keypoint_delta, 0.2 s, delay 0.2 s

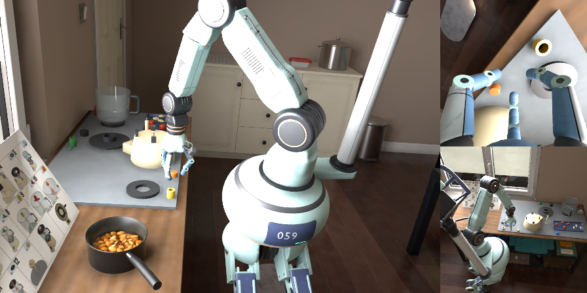R -107 627 1218, -1 100 1, -97 -1 -25, 51, tips 0 -33 146, 29 16 146, -29 17 147. Base. Camera 694, 3 39 92, 100 -9 0

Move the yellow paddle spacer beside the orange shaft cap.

R503488436507499494496500502t500500500i500500500m500500500 B500500500
